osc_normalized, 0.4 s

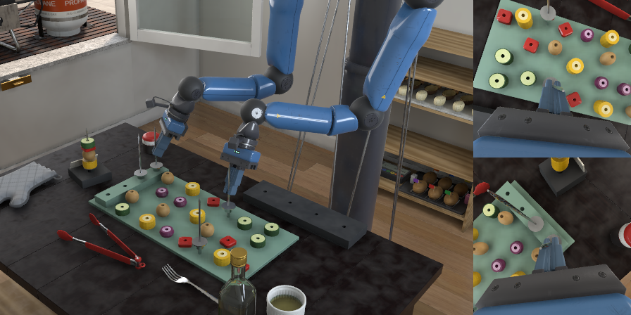R 470 -378 98, 38 -27 -88, -58 -82 0, 4. L 494 -71 98, 47 4 -88, 8 -100 0, 4. Base. Camera 1609 834 993, -69 -54 -48, -63 77 2

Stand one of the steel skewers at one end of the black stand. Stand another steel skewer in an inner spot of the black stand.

[-0.073, 0.244, 0.300, 0.001, -0.001, 0.153, 0.99, -0.075, 0.127, 0.285, -0.001, 0.000, 0.013, 1.00, 0.000, 0.000, 0.000]
